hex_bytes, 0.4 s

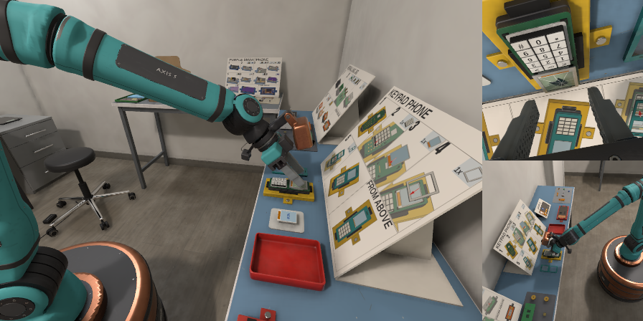R 150 324 502, 68 72 -15, 22 0 98, 54. Camera 380, -1 48 88, 100 2 0

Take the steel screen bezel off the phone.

8147FA81D801800801822
